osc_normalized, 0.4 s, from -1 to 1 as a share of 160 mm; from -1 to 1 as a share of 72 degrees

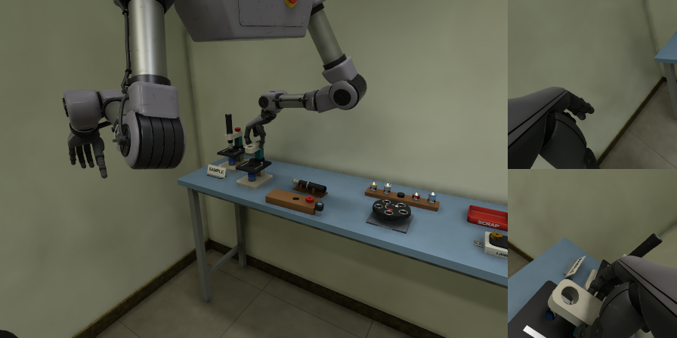R 322 -324 171, -1 1 -100, 99 17 0, 39, tips 15 20 124, 23 74 125, 5 74 125, -12 42 56, -28 40 51. L 331 301 256, 0 -1 -100, -99 14 -1, 96, tips 15 12 123, 26 -105 124, 5 -106 125, -16 -106 122, -40 -102 103. Base. Camera -570 547 561, 67 -64 -37, -70 -71 -4

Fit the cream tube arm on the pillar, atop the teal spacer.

[0.000, 0.000, 0.000, 0.000, 0.000, 0.000, -0.07, 0.000, -0.039, 0.005, 0.002, 0.033, 0.000, 0.000, 0.042, 0.002, 0.000, -0.008, 0.041, -0.002, -0.003, 0.032, 0.000, 0.000, 0.000, 0.000, 0.000, 0.000, -1.00, 0.000, 0.000, 0.000, 0.000, 0.000, 0.000, 0.000, 0.000, 0.000, 0.000, 0.000, 0.000, 0.000, 0.000, 0.000, 0.000, 0.000, 0.000]
